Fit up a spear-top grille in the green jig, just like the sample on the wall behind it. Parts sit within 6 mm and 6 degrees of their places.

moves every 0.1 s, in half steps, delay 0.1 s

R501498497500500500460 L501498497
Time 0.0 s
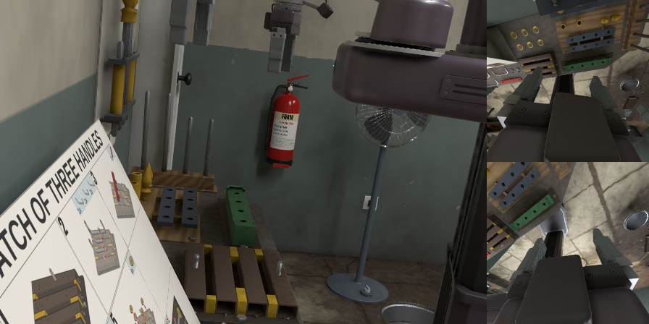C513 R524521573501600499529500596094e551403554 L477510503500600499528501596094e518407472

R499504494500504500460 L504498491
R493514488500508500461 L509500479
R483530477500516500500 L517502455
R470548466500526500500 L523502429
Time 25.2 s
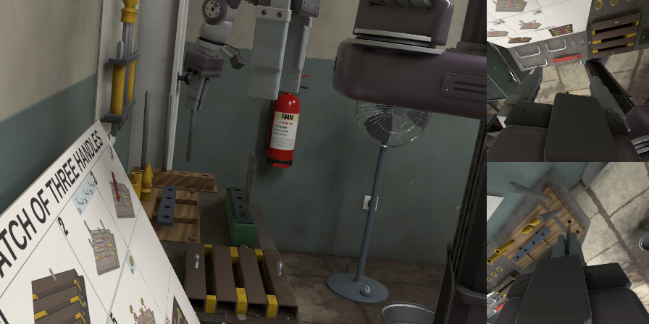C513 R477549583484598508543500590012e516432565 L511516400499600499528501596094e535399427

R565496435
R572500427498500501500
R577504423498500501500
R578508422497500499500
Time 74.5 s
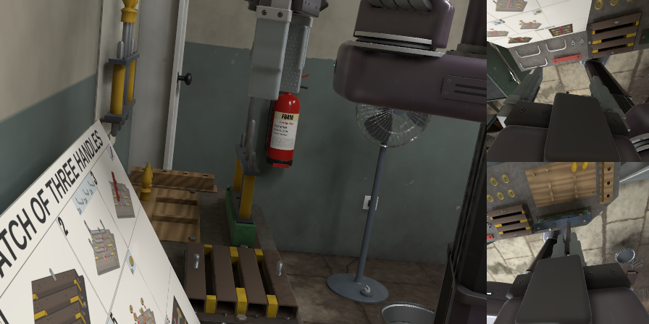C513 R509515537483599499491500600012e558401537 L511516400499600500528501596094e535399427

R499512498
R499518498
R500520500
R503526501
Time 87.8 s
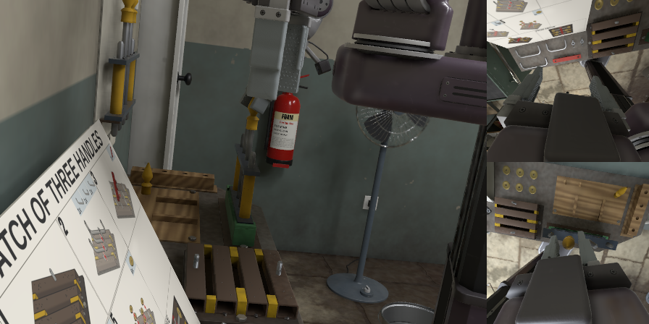C513 R508535521462591484459499591039e538414531 L511516400499600499528501596094e535399427

R485428515503504501503e576452511
R468456529507508501500
R448484542511514499500
R428504557513520500500
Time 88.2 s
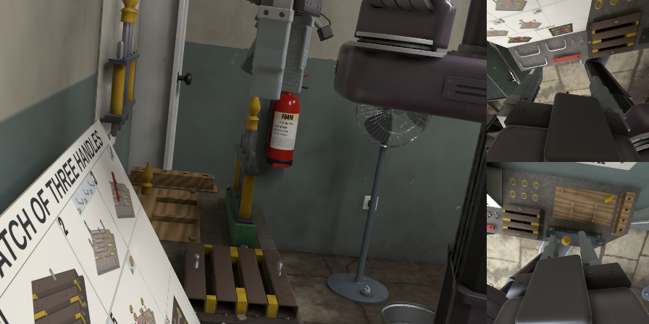C513 R506520524461591487461496592042e553404534 L512516400499600500528501596094e534399426

R420522563511524499500
R421536565506524499500
R428550561501524502500
R433562557499524503500
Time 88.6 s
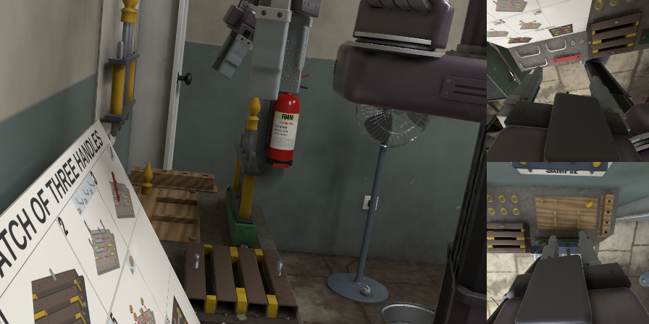C513 R490525536461592499476490597042e545411536 L511516400499600500528501596094e534399426

R441572550497522504500
R448580546496522505500
R454586541496522505500e465596519 Le501500502
R459592538496520505500e470600516 Le501500502
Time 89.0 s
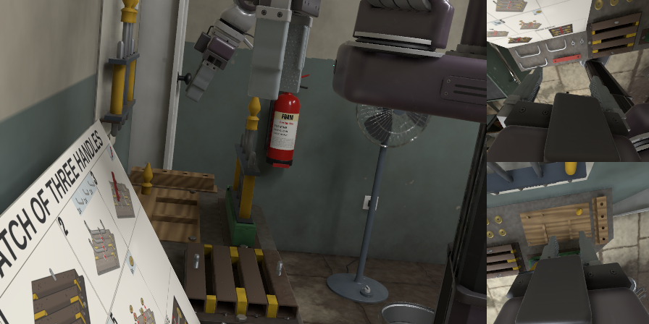C513 R477540546460592504492493599042e534427540 L511516400499600500528501596094e534399426

R462592534494518506500e463596520 Le502500499
R462594534491518505500e447588524
R464592531491518505500e451586522 Le500502500
R468584529494518506500e466584516 Le499500498
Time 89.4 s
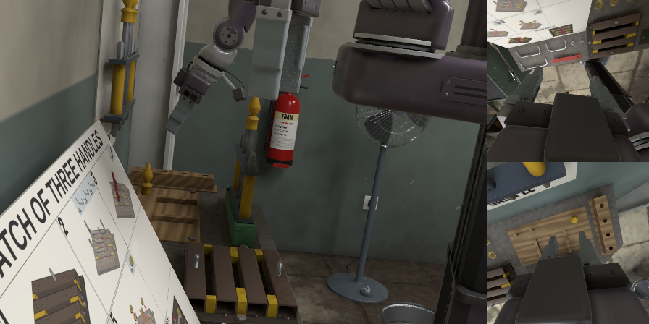C513 R467560553459591505506497600042e524447544 L511516400499600500528501596094e535399426

R474564523498514505500
R484544517499510503500
R494524510499506503500
R498512505
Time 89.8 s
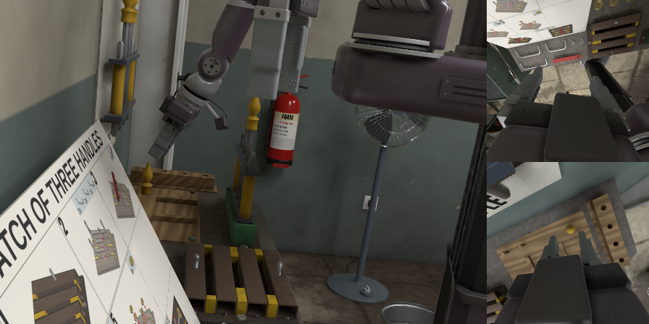C513 R461574557458590507516500599042e519461546 L511516400499600500528501596094e534399426

R499504503
hold
hold
hold
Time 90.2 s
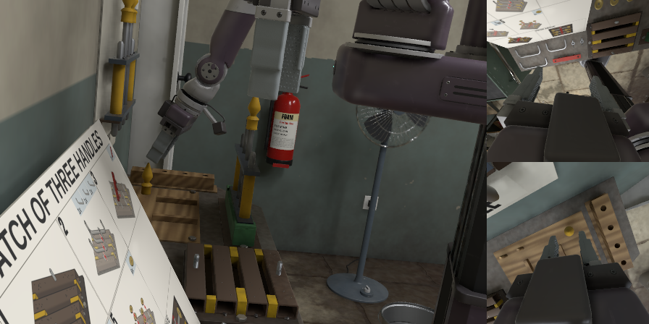C513 R461576558457590507517500599042e518463547 L511516400499600499528501596094e534399426

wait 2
R499510503
R496522505
R494536506500502500500
R491544505
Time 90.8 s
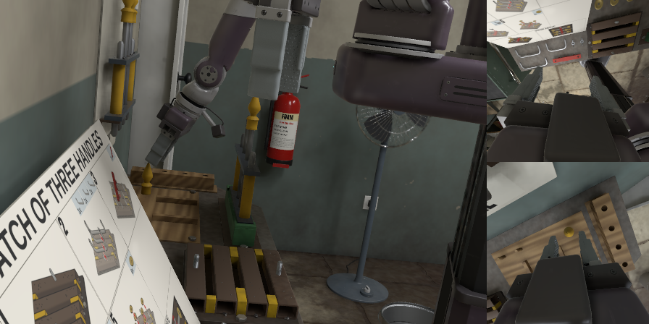C513 R460578558457590507517500599042e517466547 L511516400499600500528501596094e534399426

R488548504
R486546503501500502500
R490540503
R495530503
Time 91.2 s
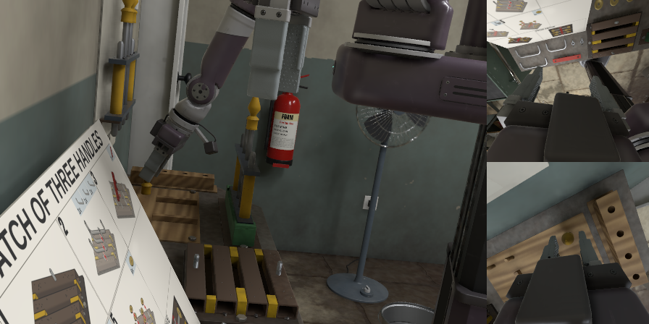C513 R456590559457590508518500598042e515479547 L511516400499600500528501596094e534399426

R496516502
R498506501
hold
hold
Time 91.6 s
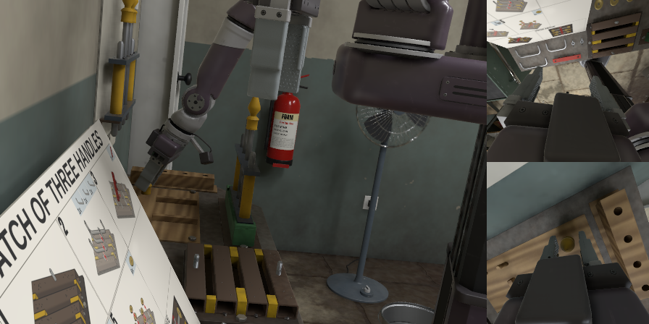C513 R456593559457590508518500598042e515482547 L511516400499600500528501596094e534399426

R503498501500500500460
R503498501500500500460
R503498501500500500460
hold
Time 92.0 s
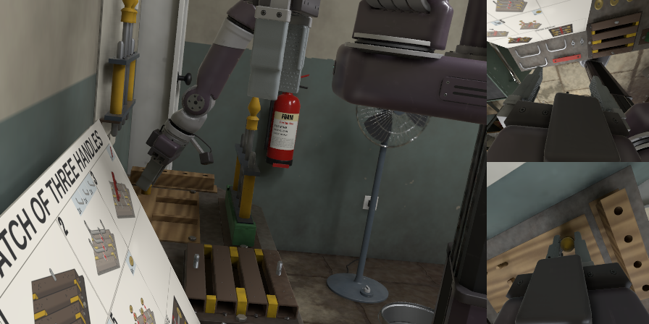C513 R455593559457590508518500598024e515481547 L511516400499600500528501596094e534399426

R503498501
R503488501
R503474501
R503452501
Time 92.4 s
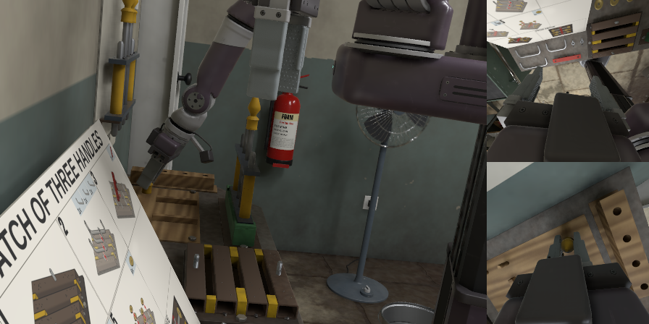C513 R455592559457590508518500598024e515481547 L511516400499600499528501596094e534399426

R505434497
R517422489500498500500
R531414481e514410488 Le498500501
R542410473500498500500e517400484 Le500500500
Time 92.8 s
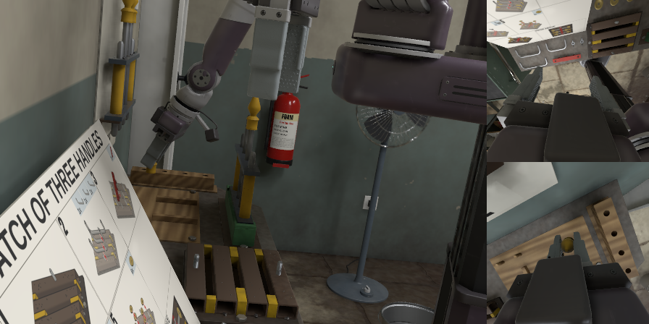C513 R458578558456590508517500599024e517469547 L511516400500600499528501596094e534399426

R548410467500496500500
R553410467499496498500
R553412467499496498500
R557418467499496498500
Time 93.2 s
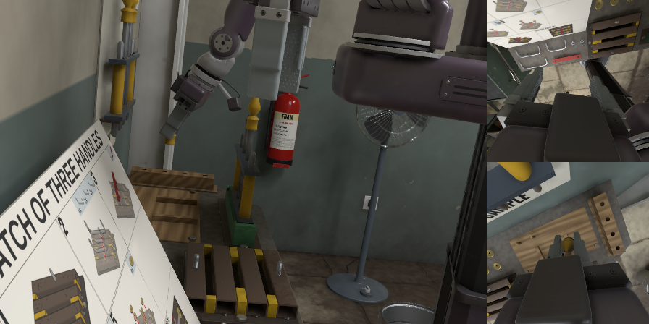C513 R468559551456590507515500599024e523448543 L511516400500600499528501596094e534399426

R563422469497496499500
R572426468497496499500
R579434469497496499500e559428484 Le500502500
R586446470499496498500e546430484 Le501500502
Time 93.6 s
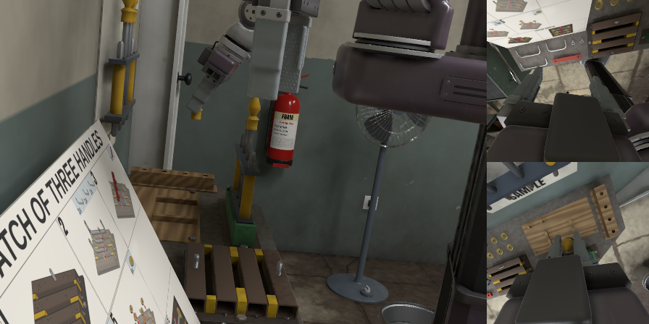C513 R482543544456590505512501599024e536431539 L511516400500600500528501596094e534399426

R591456471e537436485 Le501502502
R588470478502498499500e529450487 Le503500501
R577482483502496499500e519464490 Le503500501
R560490488e511478494
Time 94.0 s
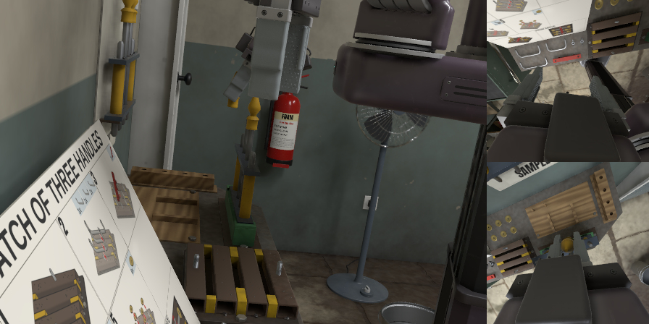C513 R500535539456590504510500599024e545418536 L511516400499600499528501596094e535399427

R540496494e497488495 Le496496497
R521500498e491494496
R509500500e492498498 Le500500500
hold
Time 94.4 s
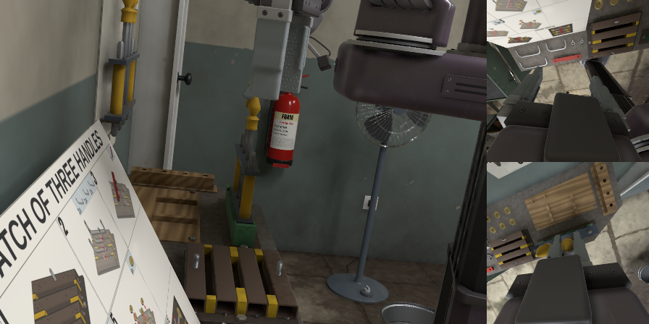C513 R507534537457590504509500600024e546415535 L511516400499600500528501596094e534399426

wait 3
R503498501
hold
hold
R499506503501500497500
